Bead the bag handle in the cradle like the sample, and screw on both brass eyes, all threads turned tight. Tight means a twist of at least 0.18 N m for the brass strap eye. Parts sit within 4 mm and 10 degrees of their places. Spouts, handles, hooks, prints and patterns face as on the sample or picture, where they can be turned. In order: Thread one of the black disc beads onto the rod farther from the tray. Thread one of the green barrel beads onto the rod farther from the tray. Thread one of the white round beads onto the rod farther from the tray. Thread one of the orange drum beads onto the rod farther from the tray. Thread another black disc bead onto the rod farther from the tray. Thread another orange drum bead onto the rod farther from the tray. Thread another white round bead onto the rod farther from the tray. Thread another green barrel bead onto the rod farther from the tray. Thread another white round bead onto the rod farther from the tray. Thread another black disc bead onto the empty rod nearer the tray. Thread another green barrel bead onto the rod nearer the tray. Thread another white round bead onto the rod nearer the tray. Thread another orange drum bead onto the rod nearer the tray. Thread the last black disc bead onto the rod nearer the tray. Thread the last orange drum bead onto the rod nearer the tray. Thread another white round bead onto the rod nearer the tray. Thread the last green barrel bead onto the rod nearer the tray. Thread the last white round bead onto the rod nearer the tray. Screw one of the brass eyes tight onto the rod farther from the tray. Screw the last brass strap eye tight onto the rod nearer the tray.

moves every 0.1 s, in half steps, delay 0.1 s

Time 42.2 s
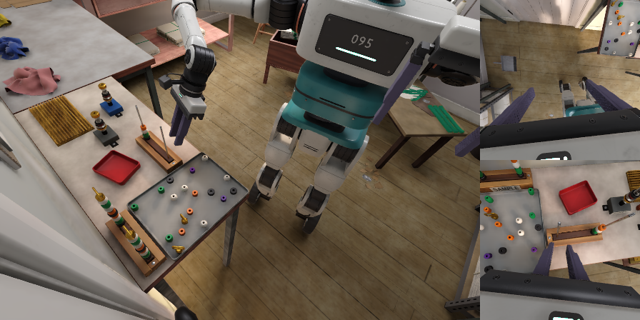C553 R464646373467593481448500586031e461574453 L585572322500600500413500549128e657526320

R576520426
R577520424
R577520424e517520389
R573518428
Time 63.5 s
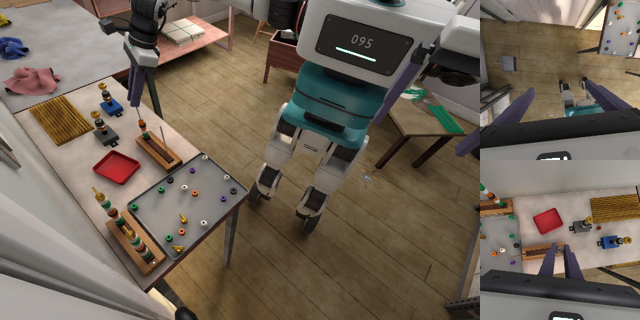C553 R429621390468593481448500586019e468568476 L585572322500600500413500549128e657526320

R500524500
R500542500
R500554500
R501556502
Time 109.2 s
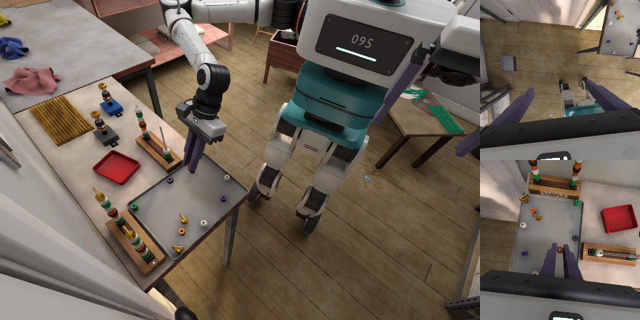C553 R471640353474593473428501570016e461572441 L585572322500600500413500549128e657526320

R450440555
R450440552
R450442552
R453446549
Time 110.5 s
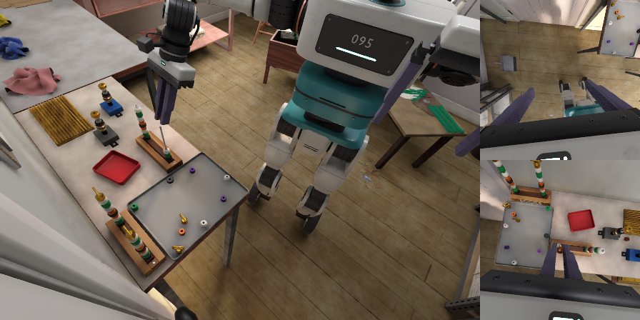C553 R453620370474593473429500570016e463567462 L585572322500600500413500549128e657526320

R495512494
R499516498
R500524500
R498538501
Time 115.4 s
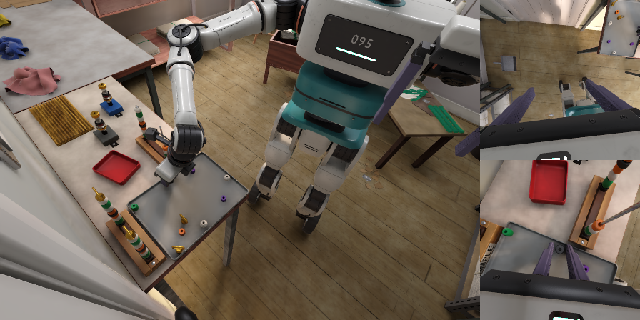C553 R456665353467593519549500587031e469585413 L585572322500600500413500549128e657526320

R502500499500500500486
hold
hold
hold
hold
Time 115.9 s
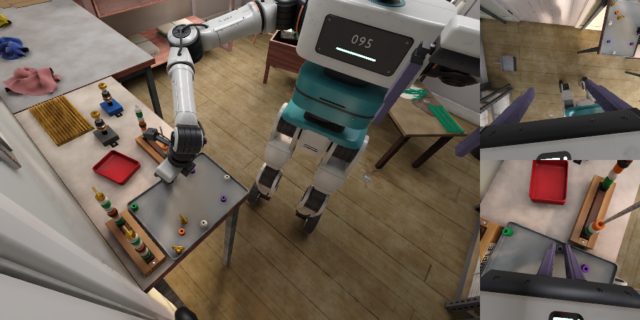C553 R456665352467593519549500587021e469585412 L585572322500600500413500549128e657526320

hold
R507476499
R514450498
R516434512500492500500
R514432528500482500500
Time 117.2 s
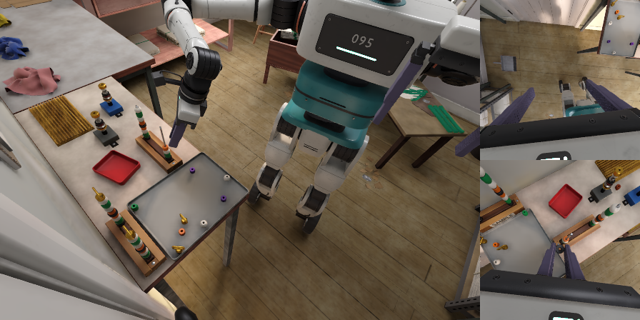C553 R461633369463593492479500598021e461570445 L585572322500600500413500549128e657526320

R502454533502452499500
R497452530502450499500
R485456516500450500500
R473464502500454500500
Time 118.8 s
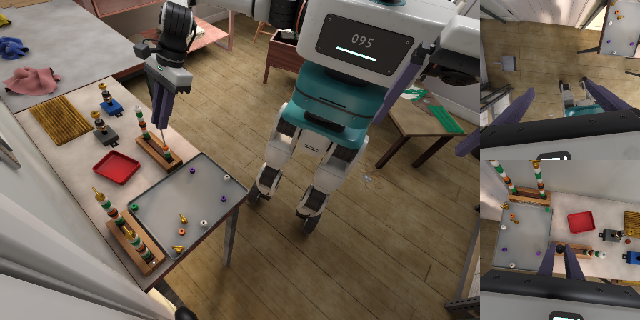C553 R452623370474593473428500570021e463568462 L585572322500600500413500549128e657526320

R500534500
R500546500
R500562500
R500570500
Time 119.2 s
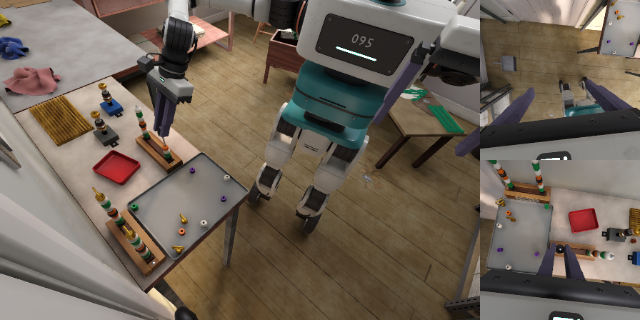C553 R452633370474593473428500570021e463570462 L585572322500600500413500549128e657526320

R500560500
R500542500
R501522502
hold
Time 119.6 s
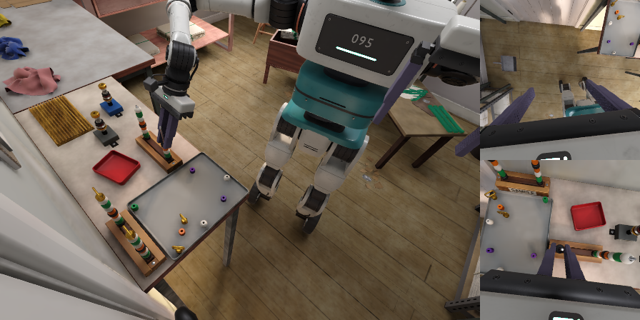C553 R453643370474593473428500570021e463572462 L585572322500600500413500549128e657526320

hold
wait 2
R499500498500500500510
hold
R500500500
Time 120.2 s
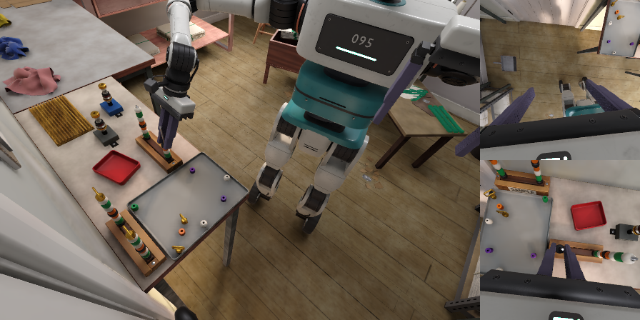C553 R452643370474593473428500570021e463572462 L585572322500600500413500549128e657526320

hold
R503498503
R514488517
R531478526
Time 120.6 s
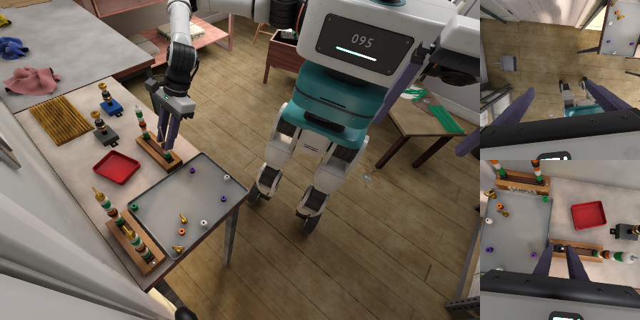C553 R454642371474593473428500570031e463572464 L585572322500600500413500549128e657526320

R545480509
R551490477e489496467
R541506440502498499500
R526518414502496499500
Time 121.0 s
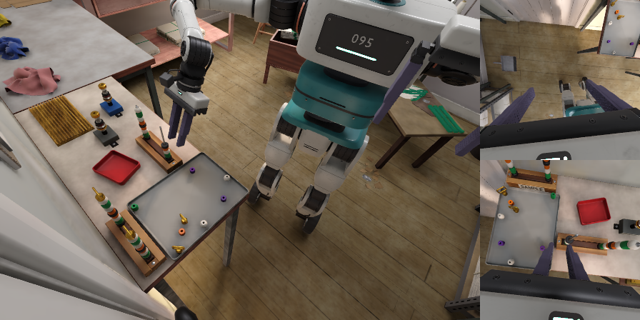C553 R463640367474593473428500569031e462571457 L585572322500600500413500549128e657526320

R521526405500496500500
R519524403500496500500
R519524403499496498500
R521524402497496500500e513514409
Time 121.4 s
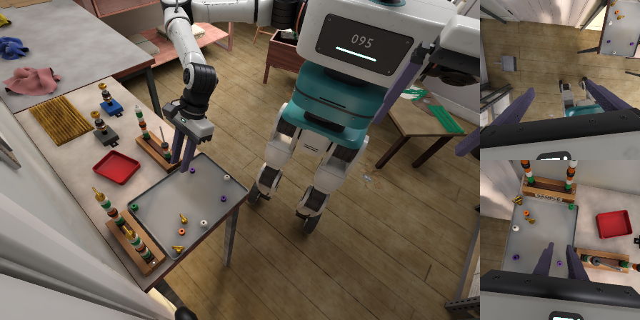C553 R468645345475593473426500567031e461575435 L585572322500600500413500549128e657526320

R521524405498494501500e519508409
R521524405
R519522403497496500500
R517522410497496500500
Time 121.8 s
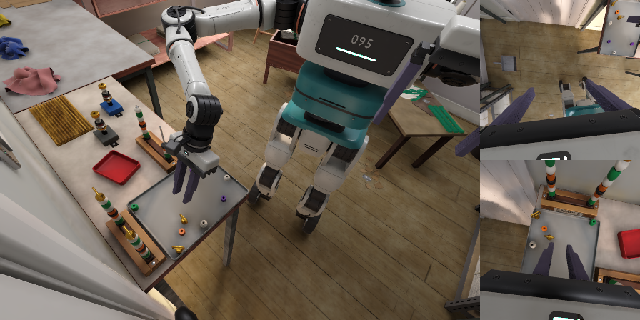C553 R472651324476593472424500565031e467578414 L585572322500600500413500549128e657526320

R515518429498496501500
R509512450
R503506473
hold
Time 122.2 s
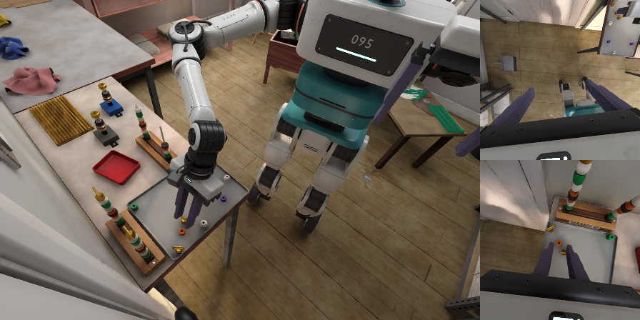C553 R474654312476593472423499564031e473580404 L585572322500600500413500549128e657526320

hold
hold
R496516495
R491532489
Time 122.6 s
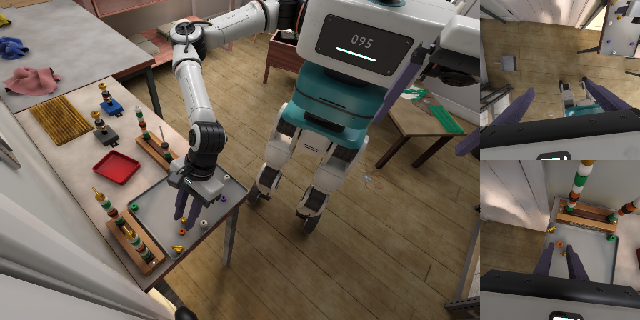C553 R474655312476593471423500563031e473581403 L585572322500600500413500549128e657526320

R489538488
R491538489
R492532491
R493526492
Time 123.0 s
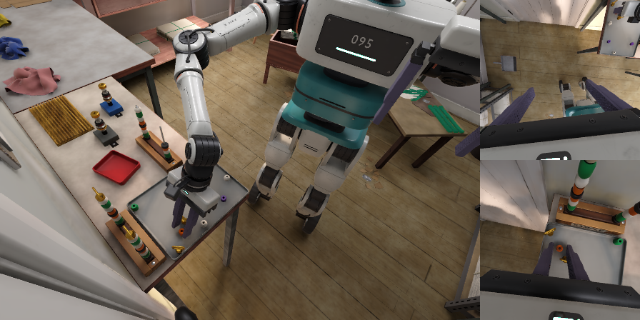C553 R472663309476593471423500563031e475584401 L585572322500600500413500549128e657526320

R496514495
R499504498
hold
R500500500500500500481
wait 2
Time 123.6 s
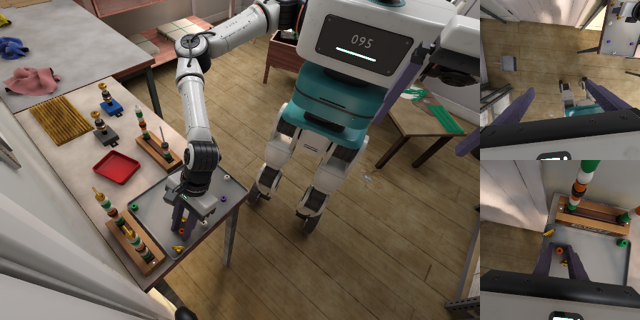C553 R471665309476593471423500563031e476585401 L585572322500600500413500549128e657526320

hold
hold
hold
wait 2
R505476509
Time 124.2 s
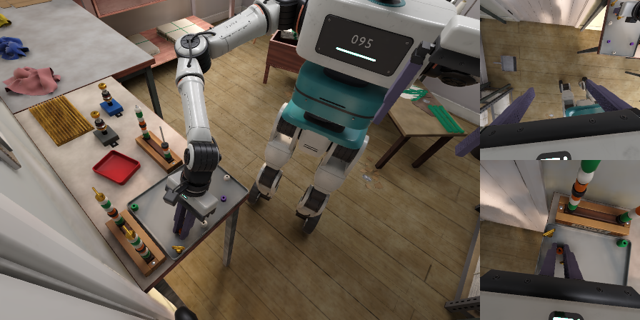C553 R471665309476593471423500563016e476585400 L585572322500600500413500549128e657526320

R508448522
R499428541
R489422557502502499500
R483424568
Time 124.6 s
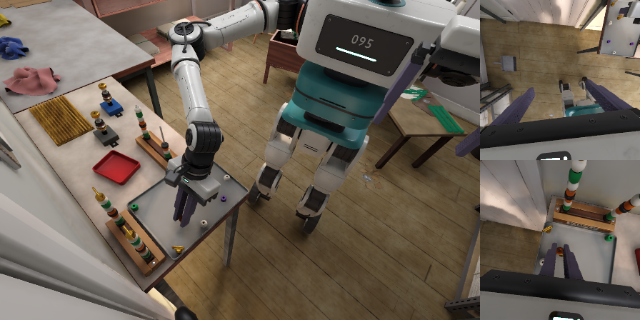C553 R471650317476592471423500564016e469579409 L585572322500600500413500549128e657526320

R479428574502504499500
R475434578e469462574
R473438582502504499500
R473446587502504499500
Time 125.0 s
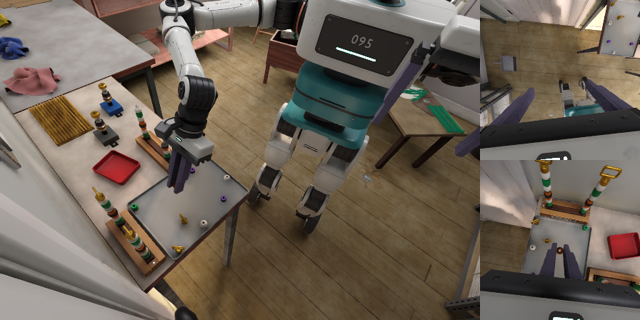C553 R466635334475592471425500566016e463571426 L585572322500600500413500549128e657526320

R470452590502504499500
R468460594502504499500
R469464596502504499500
R469466596503504500500
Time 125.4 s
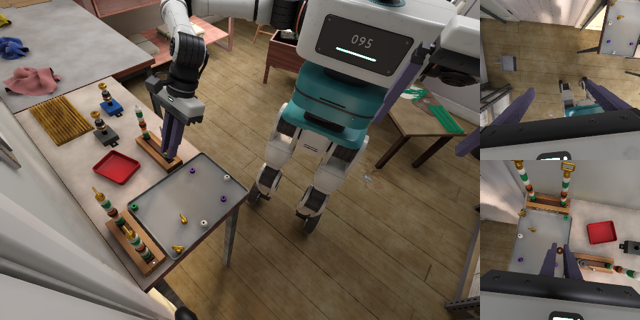C553 R460626355475592472426501568016e461568447 L585572322500600500413500549128e657526320

R470468590503504500500
R477476574502504499500
R484482551
R491490526
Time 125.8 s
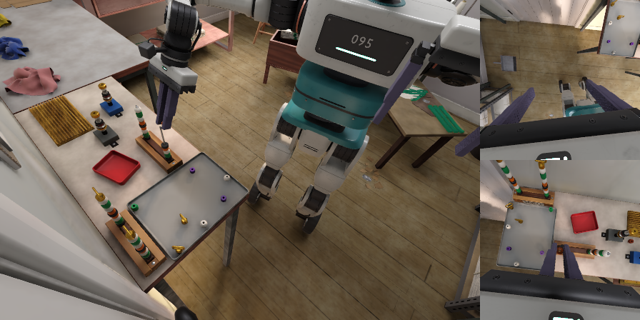C553 R455620371474593472428501569016e463567463 L585572322500600500413500549128e657526320

hold
R499502498501502502500
hold
R500500500500500500500
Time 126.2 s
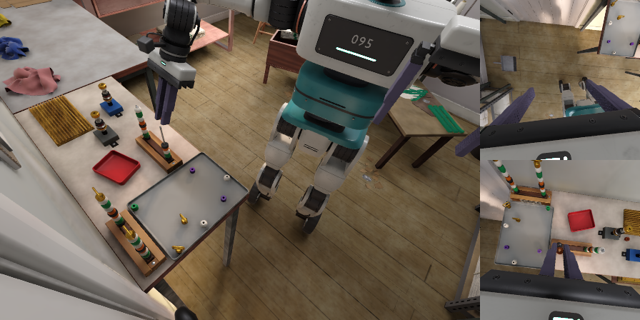C553 R455620372474593473429500570016e463567464 L585572322500600500413500549128e657526320

hold
R499500498
R491502489
R481506482
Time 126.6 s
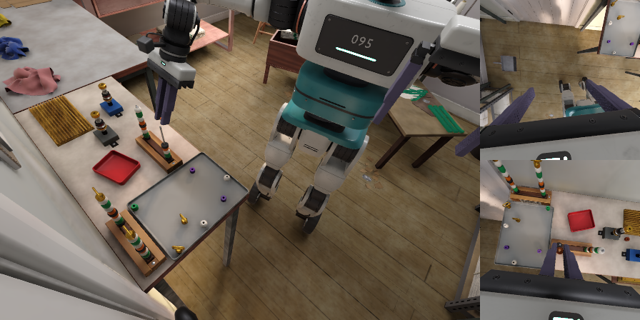C553 R454620371474593473428500570016e463567463 L585572322500600500413500549128e657526320

R484510485
R493512492
R499516498
R501524502
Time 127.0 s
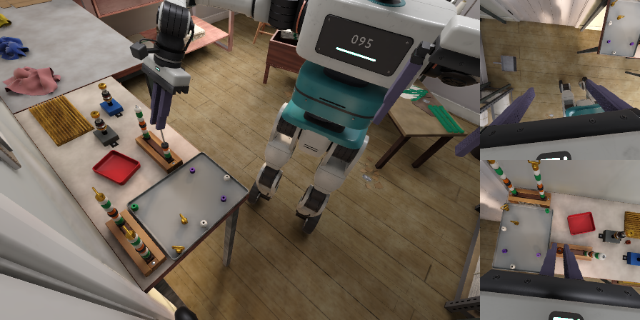C553 R452623369474593473428500570016e463568461 L585572322500600500413500549128e657526320

R501532502
R500540500
R500554500
R500562500
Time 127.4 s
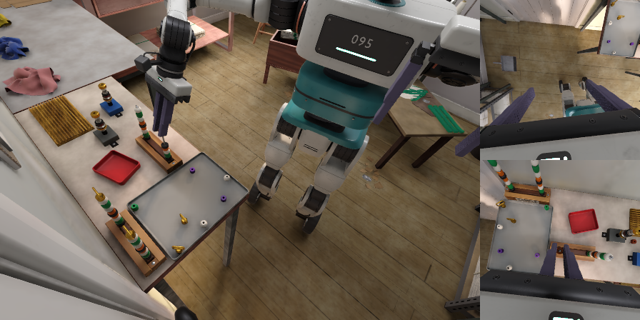C553 R452632369474593473428500570016e463570462 L585572322500600500413500549128e657526320

R500552500
R500536500
R500518500
hold
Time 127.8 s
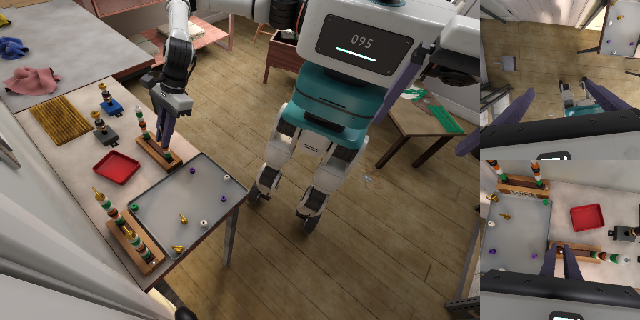C553 R452641369474593473428500570016e463571462 L585572322500600500413500549128e657526320

R500500500
hold
R500500500500500500515
hold
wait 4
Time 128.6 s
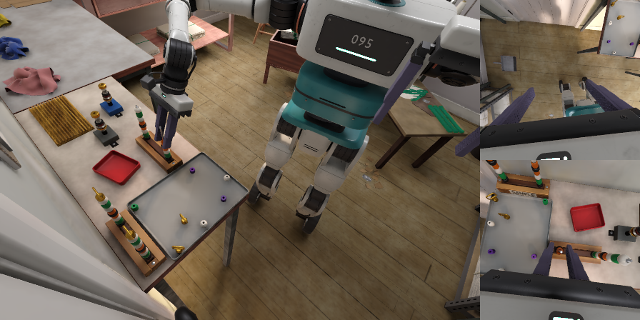C553 R452641369474593473428500570031e463571462 L585572322500600500413500549128e657526320

R504498502
R519488515
R539480527
R567492516e500494503
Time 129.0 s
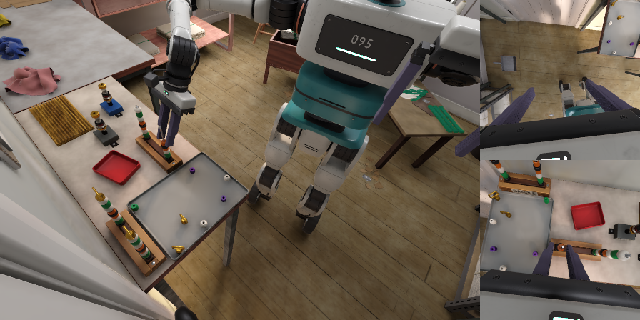C553 R456638372474593473428500570031e463571465 L585572322500600500413500549128e657526320

R588510495e492496470
R597526477e488510441
R597534468e488520423
R596538467e492522412
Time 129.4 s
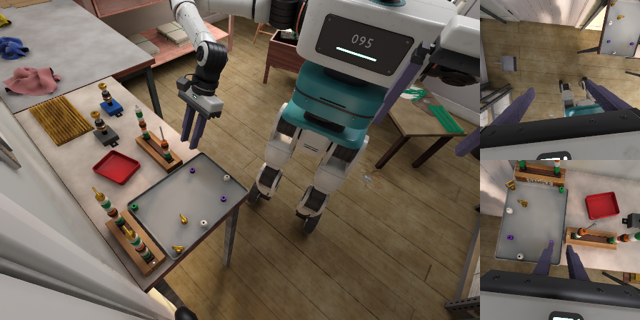C553 R477643368474593473428500570031e461573453 L585572322500600500413500549128e657526320

R593536467
R593536467
R591534468
R573528474
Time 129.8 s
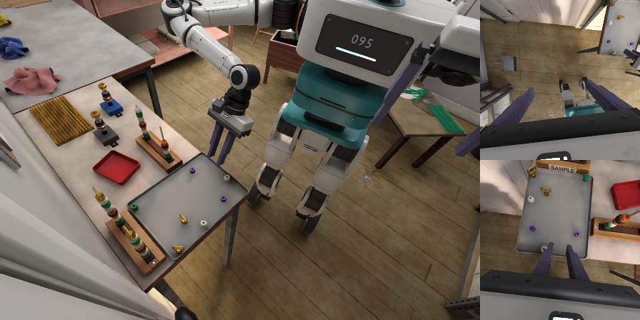C553 R497651360474593473429500570031e462579431 L585572322500600500413500549128e657526320

R551520482
R526510490
hold
R500500500
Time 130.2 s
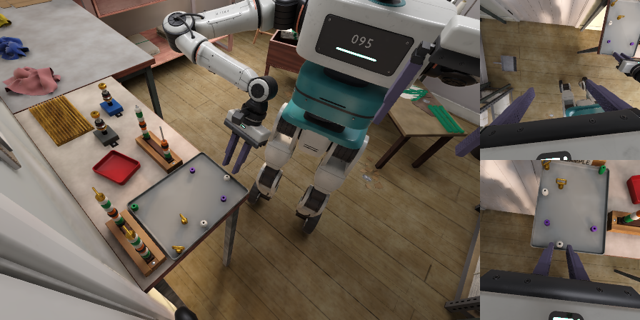C553 R504654358474593473429500570031e464583424 L585572322500600500413500549128e657526320

hold
R500502500
R496516495e500500500
R492530491e502506499
R489538488e502510499
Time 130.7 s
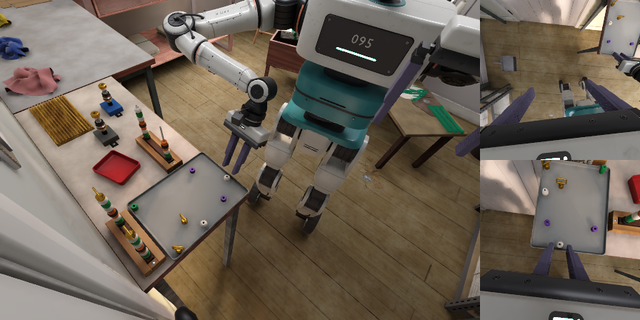C553 R503656357474593473428500570031e465583424 L585572322500600500413500549128e657526320

R488538489e503514500
R491532492
R493524492
R496514495
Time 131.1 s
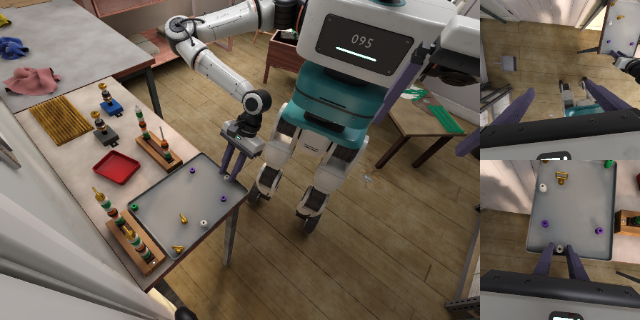C553 R501664355474593473428500570031e465586423 L585572322500600500413500549128e657526320

hold
hold
R500498500500500500485
hold
hold
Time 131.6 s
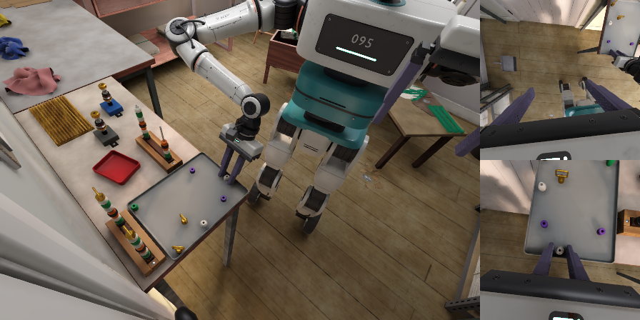C553 R501665355474593473428500570031e465586423 L585572322500600500413500549128e657526320

hold
hold
hold
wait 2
R504476507
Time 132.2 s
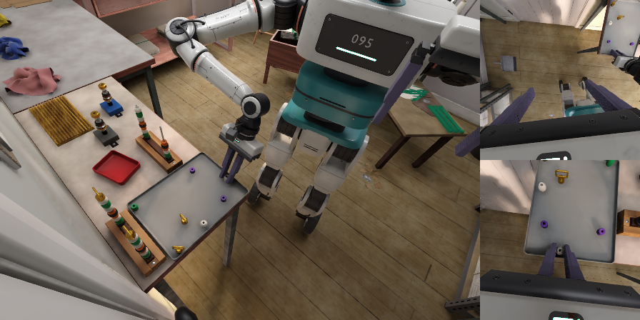C553 R501665355474593473428500570019e465586423 L585572322500600500413500549128e657526320

R502450514
R476434521
R447430525
R427432526
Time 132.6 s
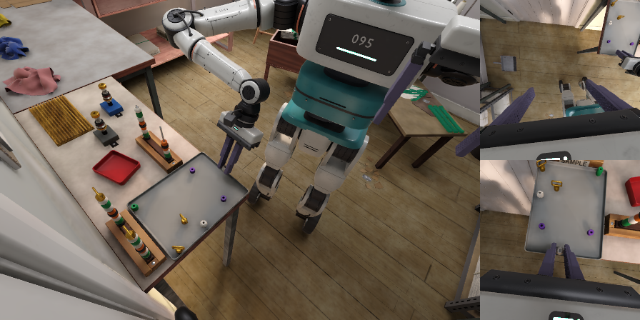C553 R496651359474593473428500570019e462579432 L585572322500600500413500549128e657526320

R422438526
R420440524
R419440523
R419440523
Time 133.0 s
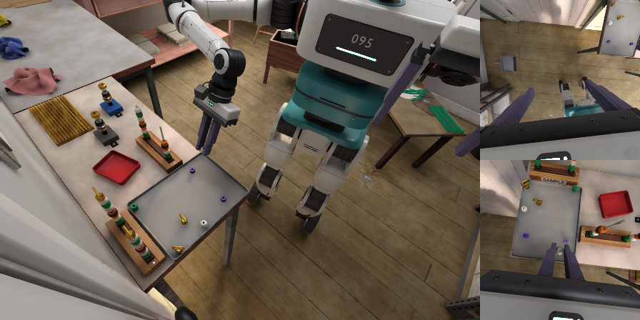C553 R478637365474593473428500570019e461572450 L585572322500600500413500549128e657526320

R419440523
R419440523
R422442523
R438454517
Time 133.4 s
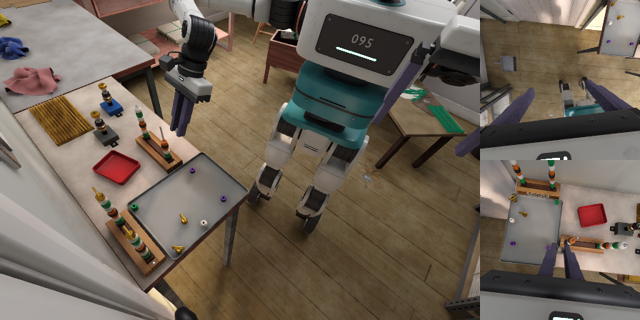C553 R460624370474593473428500570019e463568462 L585572322500600500413500549128e657526320

R458468513
R477484507
hold
hold
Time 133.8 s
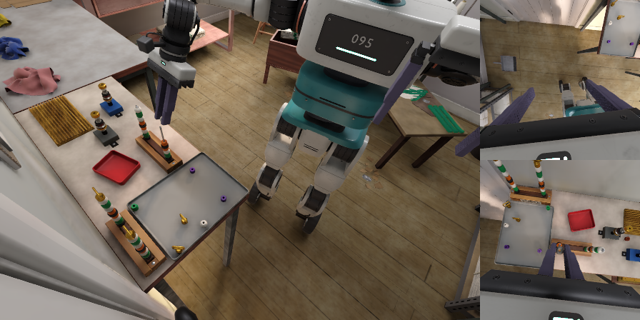C553 R454620372474593473428500570019e463568464 L585572322500600500413500549128e657526320

hold
R492504491
R484508482
R487510485e498494489 Le500500500
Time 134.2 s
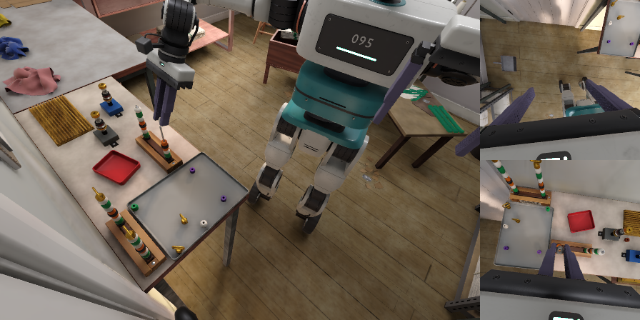C553 R453620370474593473428500570019e463568462 L585572322500600500413500549128e657526320

R493512492
R499516498
R501526502
R500540500
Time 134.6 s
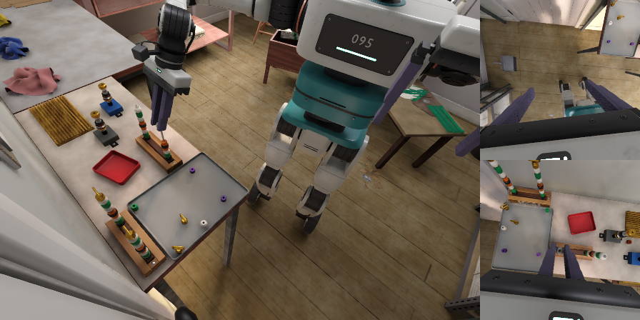C553 R452624369474593473428500570019e463568462 L585572322500600500413500549128e657526320

R499554498
R500558500
R500550500
R500528500
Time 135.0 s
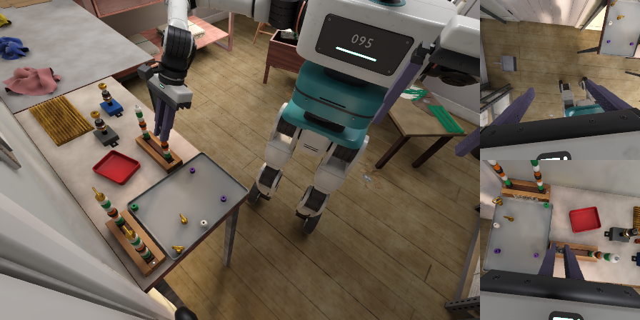C553 R452636369474593473428500570019e463570462 L585572322500600500413500549128e657526320

hold
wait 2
R500500500500500500512
hold
hold
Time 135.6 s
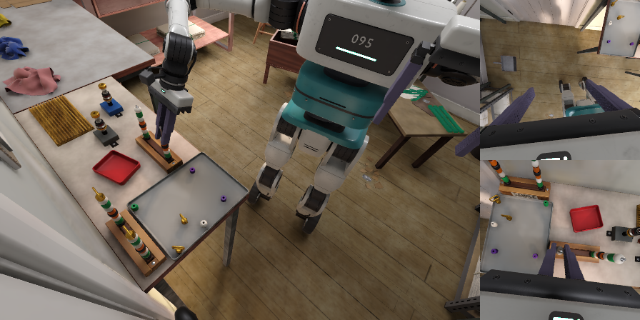C553 R452637369474593473428500570019e463570462 L585572322500600500413500549128e657526320

hold
hold
hold
R507494508
R521482521
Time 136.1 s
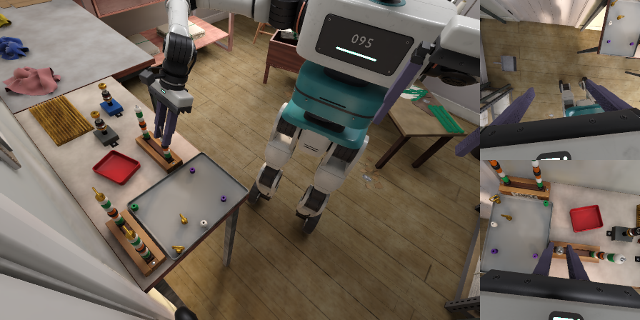C553 R452637369474593473428500570031e463570462 L585572322500600500413500549128e657526320

R511484509
R479504473503500497500
R454522442508500493500
R448530431509500492500
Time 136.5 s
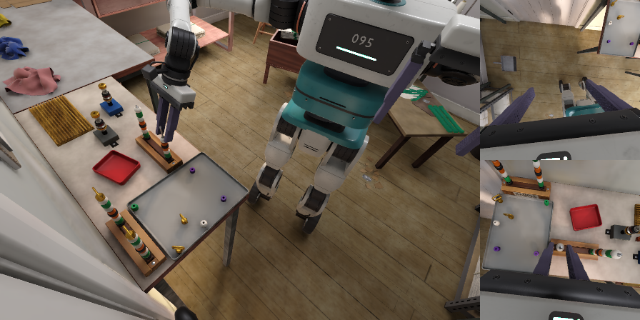C553 R451636367475594475428500570031e462571456 L585572323500600500413500549128e657526320

R449530430508500493496e493504419
R455528428506500495500
R461530422506500495500
R470532417508500493500
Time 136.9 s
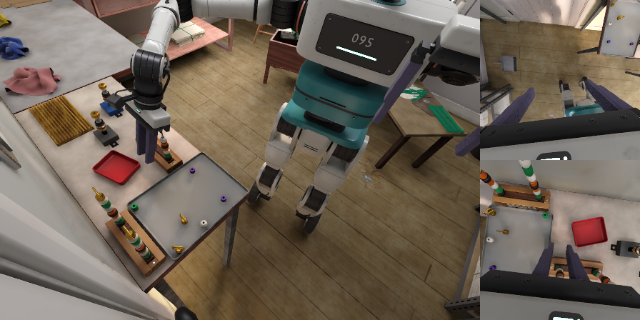C553 R440643351481596481428500570031e461573436 L585572323500600500413500549128e657526320

R479530415506500495500
R490530416506500495500
R496526426505500496500
R499518445503500497500
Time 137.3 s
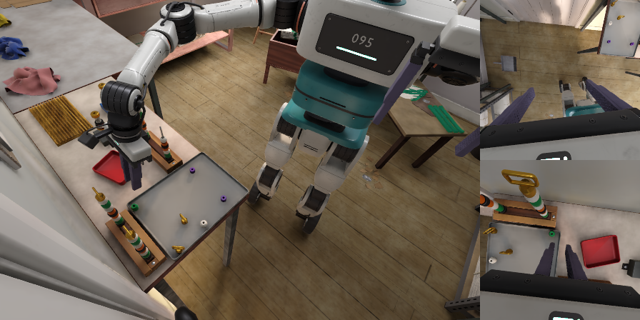C553 R436650333487598487428500570027e468576411 L585572322500600500413500549128e657526320

R499510466
hold
hold
hold
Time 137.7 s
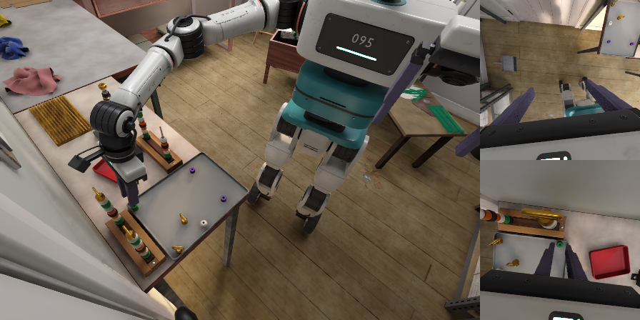C553 R436652327488598488428500570027e471577405 L585572322500600500413500549128e657526320

R503502503492500509500
R507506508482500519500
R508506512479500518500
R508506509482500516500
